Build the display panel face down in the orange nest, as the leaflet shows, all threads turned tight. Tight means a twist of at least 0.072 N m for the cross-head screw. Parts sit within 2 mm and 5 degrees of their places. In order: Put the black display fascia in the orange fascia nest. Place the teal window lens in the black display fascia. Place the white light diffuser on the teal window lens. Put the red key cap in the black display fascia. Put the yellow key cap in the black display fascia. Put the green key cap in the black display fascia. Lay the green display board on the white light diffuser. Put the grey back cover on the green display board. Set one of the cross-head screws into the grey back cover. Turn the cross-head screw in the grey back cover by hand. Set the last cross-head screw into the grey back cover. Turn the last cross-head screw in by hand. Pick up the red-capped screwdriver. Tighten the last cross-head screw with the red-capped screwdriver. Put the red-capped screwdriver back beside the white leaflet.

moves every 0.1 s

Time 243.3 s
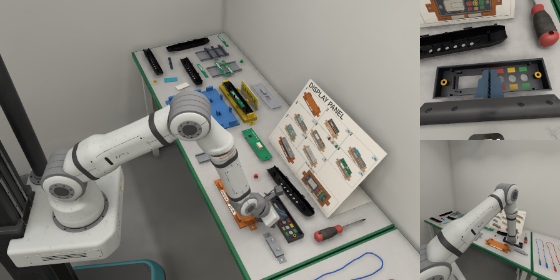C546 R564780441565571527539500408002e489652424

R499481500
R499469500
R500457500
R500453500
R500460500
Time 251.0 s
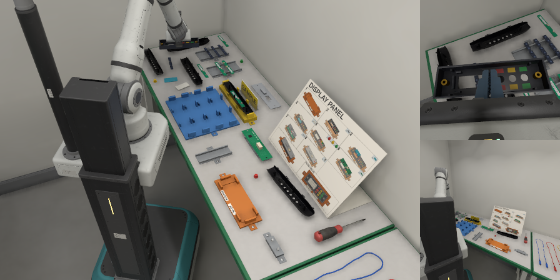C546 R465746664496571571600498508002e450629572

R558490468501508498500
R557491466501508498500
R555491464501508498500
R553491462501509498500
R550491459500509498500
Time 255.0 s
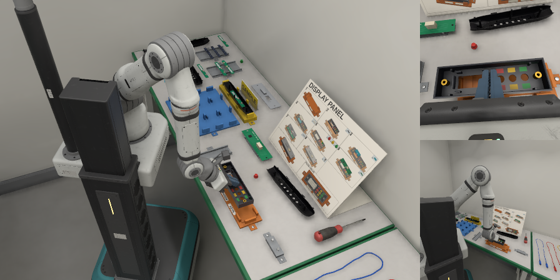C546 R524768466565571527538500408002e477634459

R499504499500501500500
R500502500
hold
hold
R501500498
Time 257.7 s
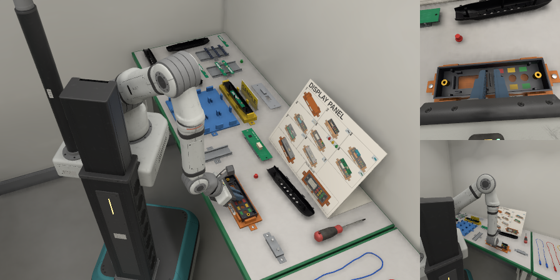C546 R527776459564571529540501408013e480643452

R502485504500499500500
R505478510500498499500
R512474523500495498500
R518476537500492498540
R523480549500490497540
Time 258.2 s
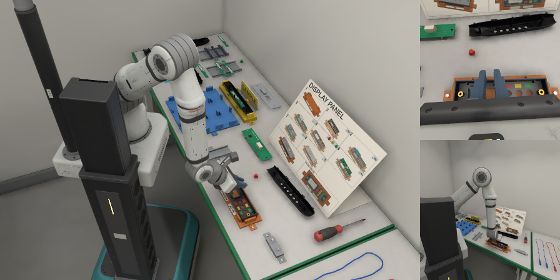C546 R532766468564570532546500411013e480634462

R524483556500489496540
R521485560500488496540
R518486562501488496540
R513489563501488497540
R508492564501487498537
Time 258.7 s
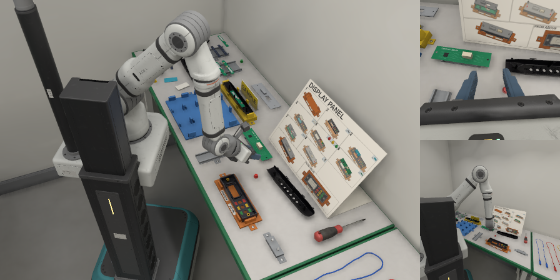C546 R542759498560566545562497422050e487630481

R504496565501487499500
R500498565501487499500
R496500565501487499500
R492500564501487499500
R488500564501487500500
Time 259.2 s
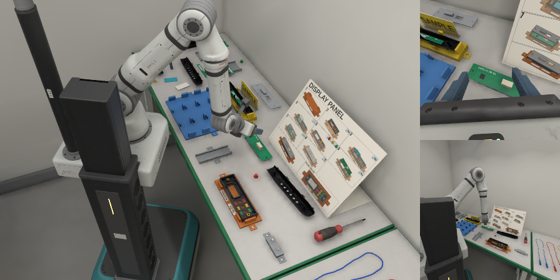C546 R541758531549565558578497438078e492629500

R484500563500488500500
R480500562500488500500
R477500561501487499500
R474500559501487500500
R471501557501487500500
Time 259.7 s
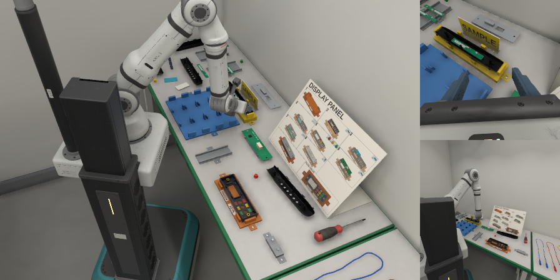C546 R531758563535565568590496457078e492629520

R467500555500487500500
R464501553500487500500
R461500550500487500500
R459501548501487500500
R456500546501487500500
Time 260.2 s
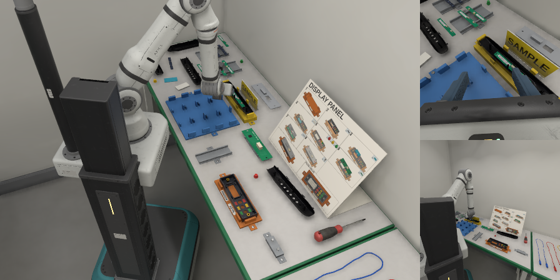C546 R512759589519565574597496478078e487629539

R454501544500488500500
R452502541500488500500
R451504539500488500500
R451508538501489501500
R450512538501490502500
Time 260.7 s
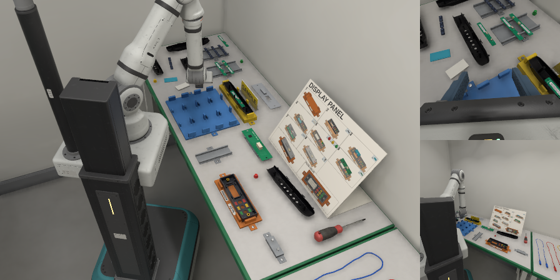C546 R488760610504565576600496498078e476630557

R449515536500490502500
R448516533500490501500
R447516529500491501500
R449516525500492502500
R460512518500493501500
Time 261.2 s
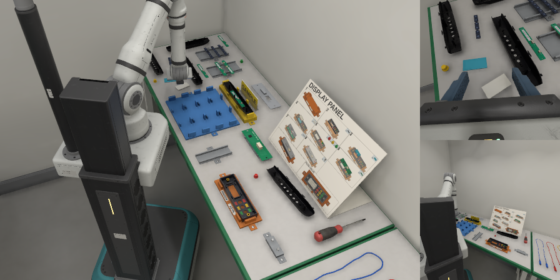C546 R461769626490565576599499514078e464638576

R474508511500495501500
R488503505
hold
hold
R500500499
hold
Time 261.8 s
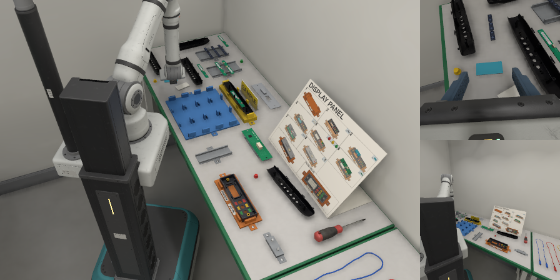C546 R454771629486565575598500519078e460640580

R499502503
R499504507
R497509512
R496513516
R496515516
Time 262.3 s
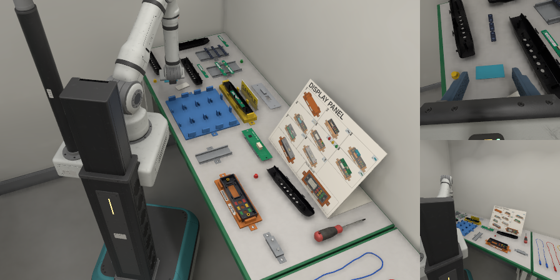C546 R453774634486565575598500519078e459644583

R497514513
R498512507
R499510503
R500507501
R500504500
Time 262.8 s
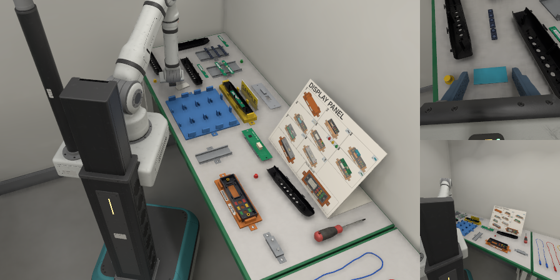C546 R452780638486565575598500519078e459649588

R500502500
hold
hold
R500500500501500500460
R500500500501500500460
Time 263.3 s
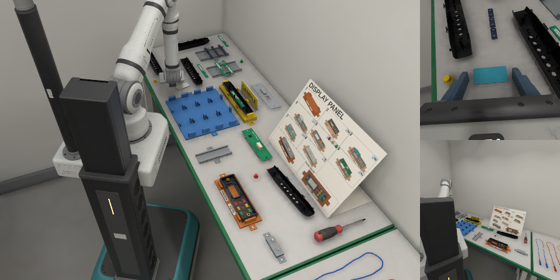C546 R452781638486564575598500519077e459650589

R500500500500500500460
R500500500499500500460
R500500500500500500460
R500500500500500500490
R500500500500500500490
R500500500500500500490
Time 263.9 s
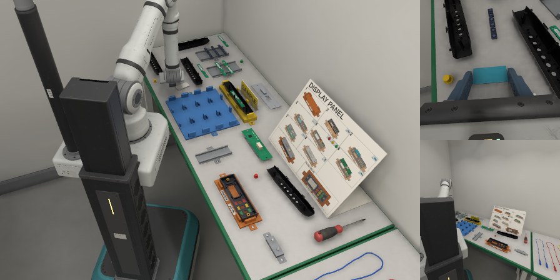C546 R452781638486564575598500519063e459650588

hold
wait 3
R500497500
R501492499
R505484498
R513478496500502500500
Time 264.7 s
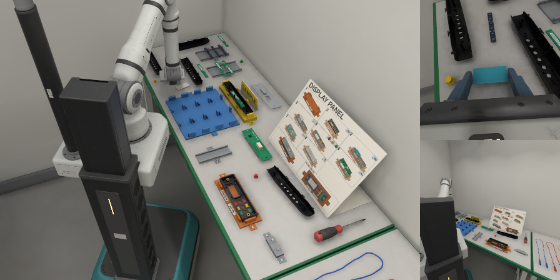C546 R453777637486564575598500518063e459647586

R529475492500505499500
R543476486500508499500
R554479481501510499500
R558482477501511499500
R558483473500511499500
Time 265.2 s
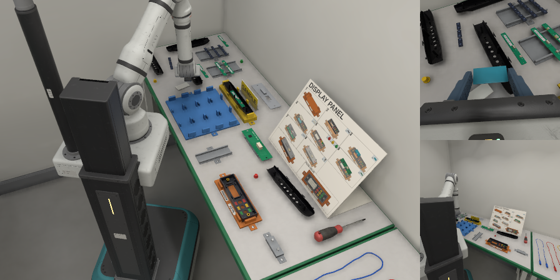C546 R477766629499564577600498503063e468637572

R557482470500511499500
R555483466500511498500
R553485463499511498500
R551488460498511499500
R549492456498512500500
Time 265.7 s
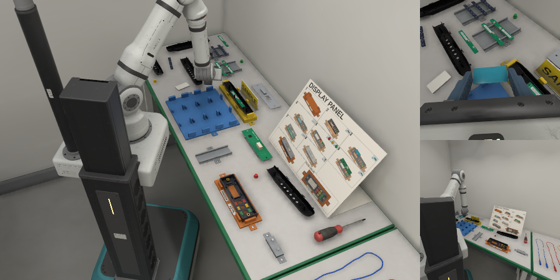C546 R505758610514565575599496484063e479630554

R546495453498512500500
R543497450497512500500
R540498447497512500500
R538498445497512500500
R535499444497512501500
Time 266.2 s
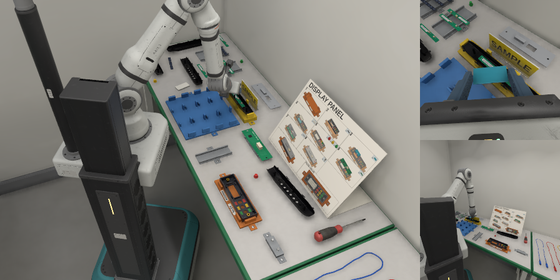C546 R526757584529568568593496464063e486628536

R531498442497512501500
R527498440497512500500
R524498439497512500500
R521499438497512501500
R518499437497512501500
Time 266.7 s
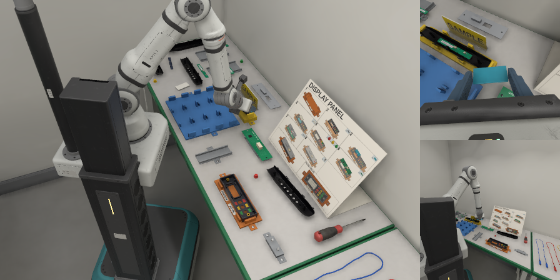C546 R539756553541571557584495446063e488625518

R514498436497512501500
R510498436497512501500
R506499436497512502500
R502500435497513502500
R498502435497513503500
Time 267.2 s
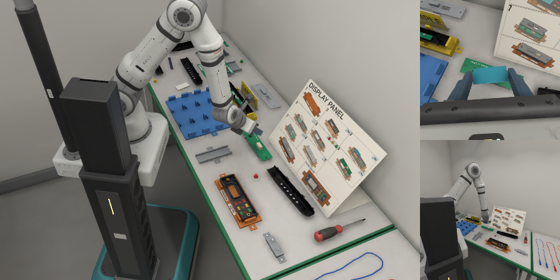C546 R542756520550575544570494429063e485623500

R493505436497513504500
R488509437497512505500
R483512438497512505500
R479514440498512505500
R476514442499513506500
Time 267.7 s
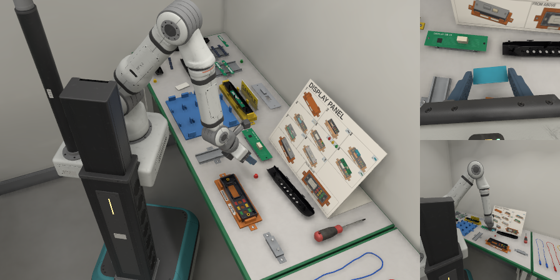C546 R534761488552580530554497416063e481624484

R473513445499513506500
R472513449499512505500
R475514459499510504500
R481515470499507504500
R490513484
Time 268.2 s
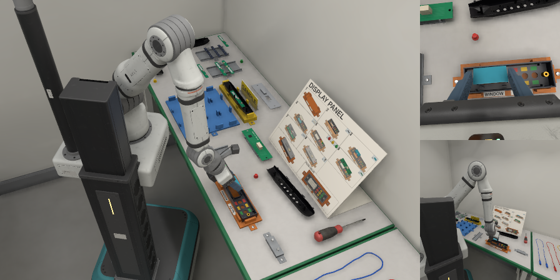C546 R523768467550584521539500408063e476628469

R496509494500501501500
R499505500
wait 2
R500500500
hold
R500501500
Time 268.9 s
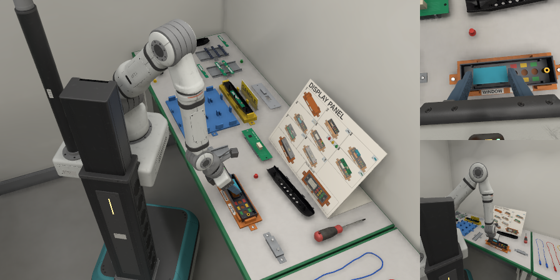C546 R522770466549584521539500408063e477629467

R501503501
R501505501
R501507501500500501500
R500508501
R500508500
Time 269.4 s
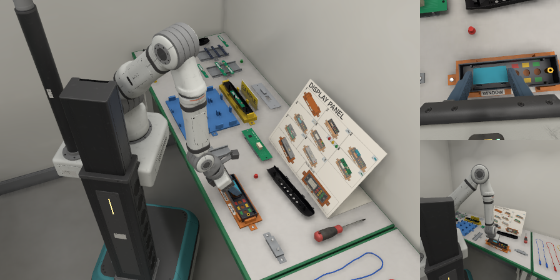C546 R522773466549585521539500408063e480632466

R500507500
R500506500
R500505500
R500503500
hold
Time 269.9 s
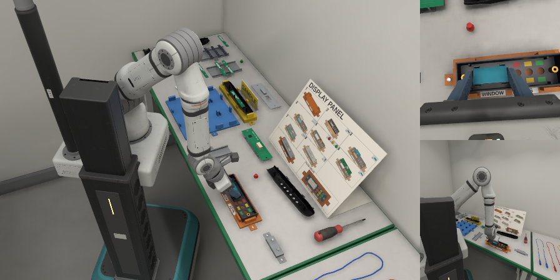C546 R522776466549585521539500408063e481634464

R500500500500500500510
R500500500500500500504
hold
hold
hold
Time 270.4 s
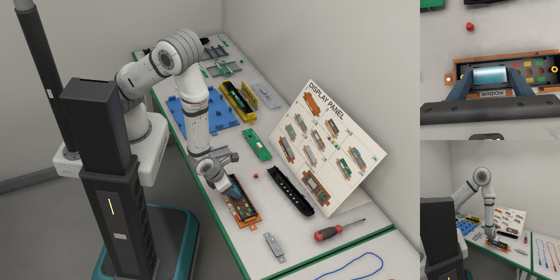C546 R522776466549585521539500408067e481634464

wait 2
R500497500
R500492501
R502483505500498500500
R506476511499496499500
R513474524499492498500
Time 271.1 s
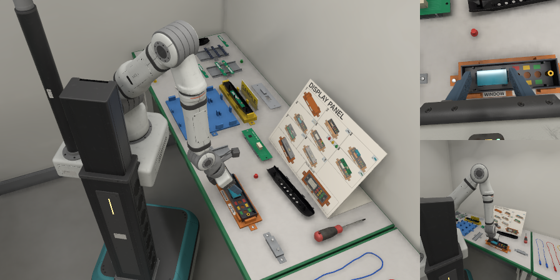C546 R523770468549585522541499409067e478629468

R520477539499487497511
R523481551500483497500
R523484557500481496500
R519487560500481496500
R515490563500481497500
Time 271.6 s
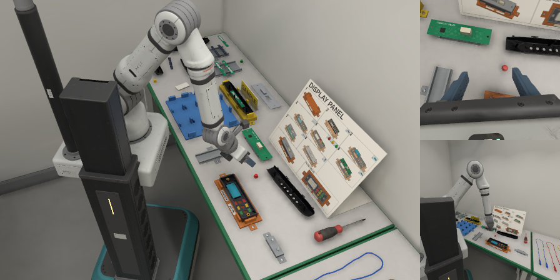C546 R534760493546582534565495424078e481623485

R510494565500480498500
R505498566500480499500
R500501566501480499500
R496502567501480500500
R492502566501480500500
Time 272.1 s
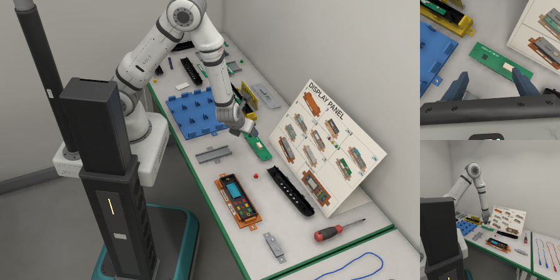C546 R535759526533582548587494451078e486623502

R488501566500480500500
R483501565500480500500
R480502564501480500500
R476502562501480500500
R472502560501480500500
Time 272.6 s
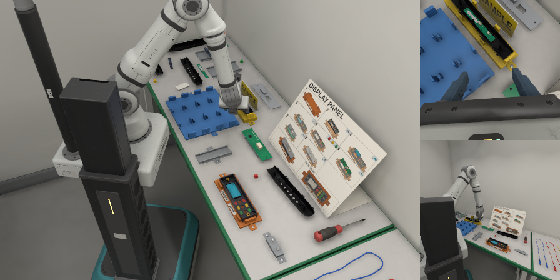C546 R527760559514582556598494484078e487625521

R467501559500481500500
R464502557500481500500
R461502555501480500500
R458502552501480500500
R455503549501480500500
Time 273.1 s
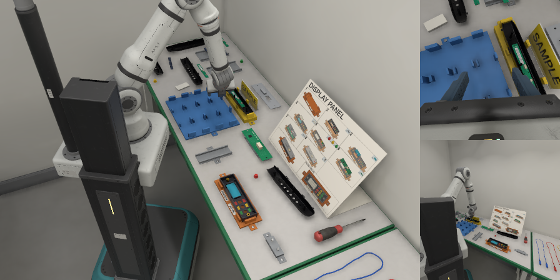C546 R508761588495582557598494518078e482626539

R453505547500481501500
R452510545500482502500
R452514543500483503500
R451516539500483503500
R453516534499485504500
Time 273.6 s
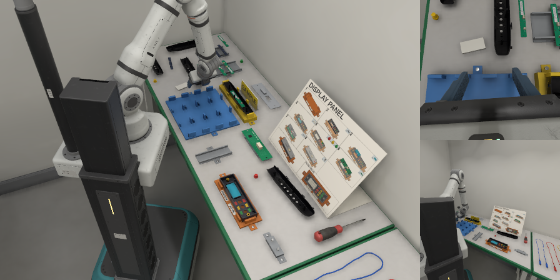C546 R483766610475582552588497548078e476631558

R463513525499488503500
R475509516500492502500
R488504508
hold
R500500500
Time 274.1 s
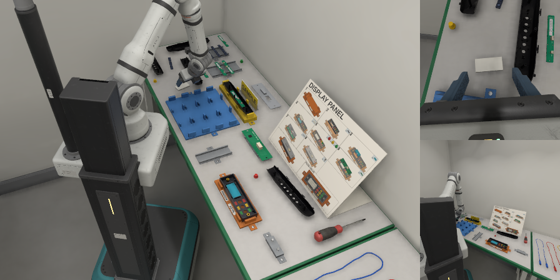C546 R472771618466581548581500558078e473635566

hold
R500500500
R498502502
R496505504
R493510508500499500500
R491513511
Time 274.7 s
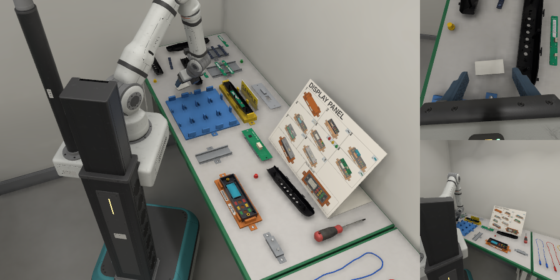C546 R470773620466581548581500559078e473637569

R491515511
R492514509
R495512505
R498509502
R500507500
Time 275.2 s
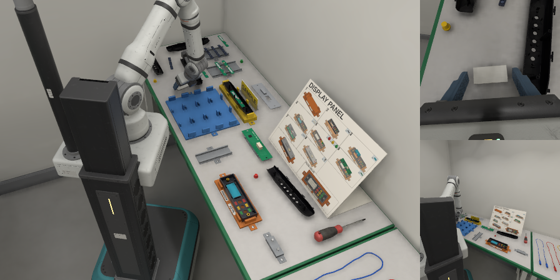C546 R467780624466581547581500559078e473642575

R500504500
hold
R500500500
R500500500500500500460
R500500500500500500460
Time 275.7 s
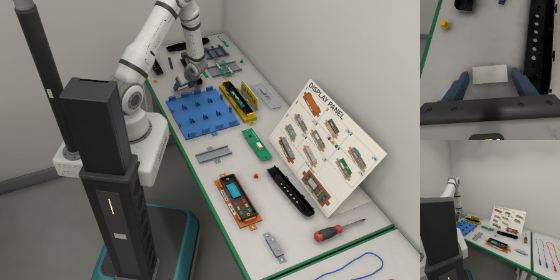C546 R467781624466581547581500559071e473643575

R500500500500500500460
R500500500500500500460
R500500500500500500490
R500500500500500500490
R500500500500500500490
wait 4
R500497500
R501493499
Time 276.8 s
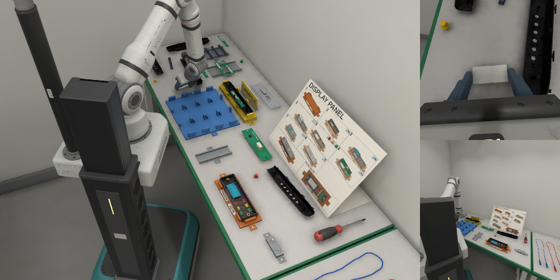C546 R467780624466581547581500559063e473643575

R503484497500499500500
R508478493501496499500
R518475485503491497500
R528477476505487496500
R535480467506484495500
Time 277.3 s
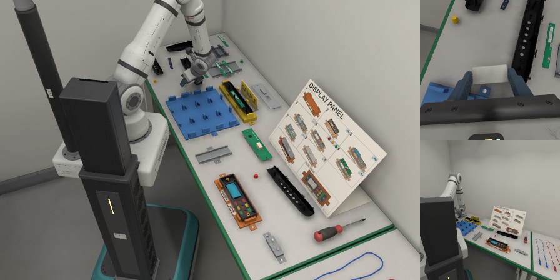C546 R475769616463580547572493569063e475636566

R537483461505482494500
R535485457504482493500
R534488456503483493500
R531493456502484494500
R530497457501486495500
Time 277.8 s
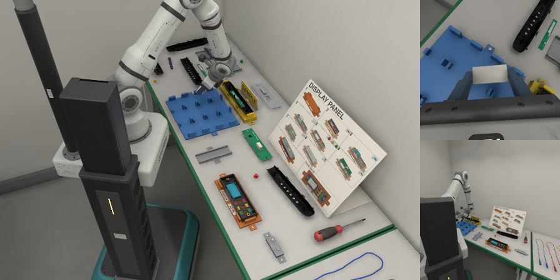C546 R493763595458582540547481586063e483632550

R528499457500487495500
R527500457499487495500
R525500455499487495500
R524500453499487495500
R523500450498488496500
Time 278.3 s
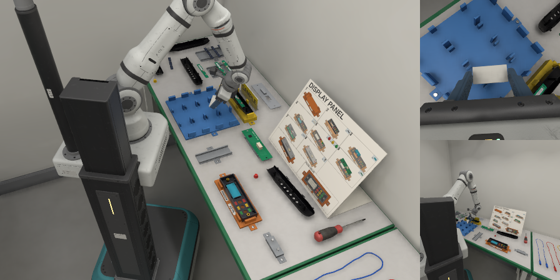C546 R506763571457585531525478594063e490631537

R522500449497488496500
R521500447497488496500
R519499445497487497500
R517498443496488498500
R516498442496488498500
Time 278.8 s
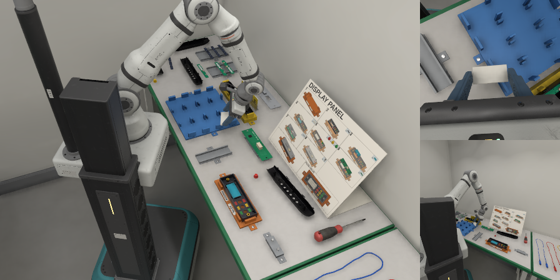C546 R516762544457588517503483598063e494631525

R514497440496488498500
R513497438495488498500
R511496437494488499500
R509497437494488500500
R507499436494489502500
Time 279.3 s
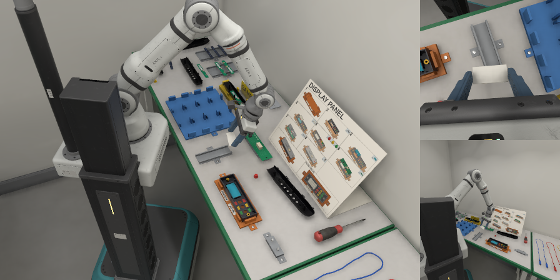C546 R522761512456590501482490598063e495631512

R505502436494489503500
R504506436494490504500
R502509437494490505500
R500511437493491507500
R498511440494491507500
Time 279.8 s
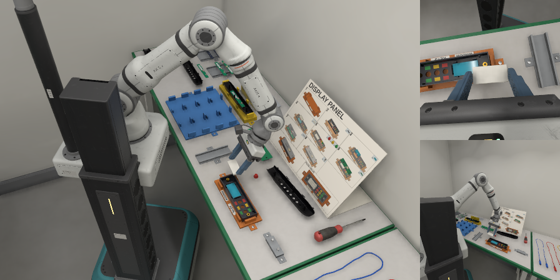C546 R523764479449585484467498594063e500637498

R498513451495493505500
R497514465496494504500
R499513482
R500509493
R500505499
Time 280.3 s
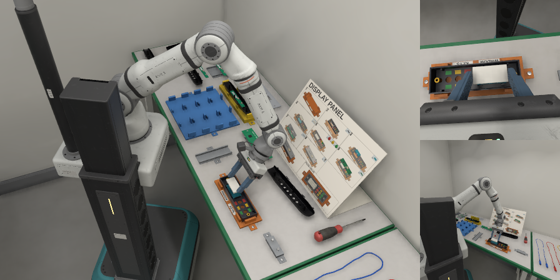C546 R522770466447582477461500592063e504644491

hold
hold
hold
R500501501
R500502501501500499500
R501505500
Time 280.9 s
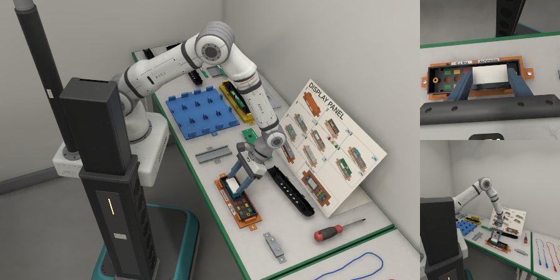C546 R522770466447582478461500592063e505644491

R500506500501500499500
R500508500
R500507501
R500507500500500499500
R500506500
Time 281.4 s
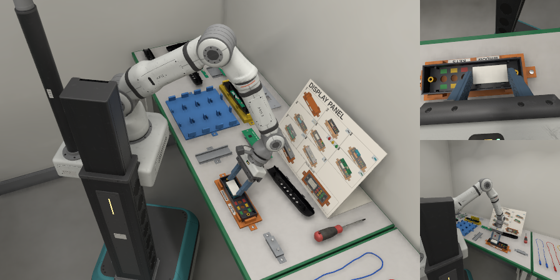C546 R522774466448583478461499592063e506646490

R500505500
R500503500
hold
R500500500500500500510
R500500500500500500504
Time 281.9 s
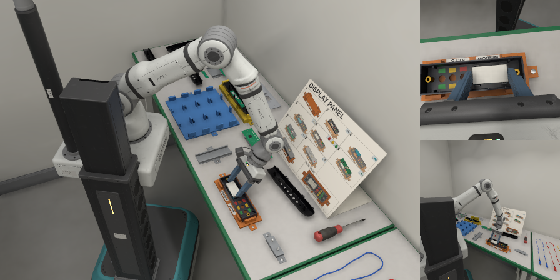C546 R522775466449583478461499592065e506647490

hold
hold
hold
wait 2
R500497500
R500493500500499500500
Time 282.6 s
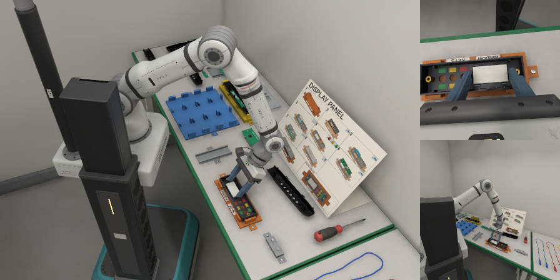C546 R522775466449583478461499592067e506647490

R500484500499497501500
R500477501497494501500
R503474502494485502500
R505476503491475503461
R511479506488466503500
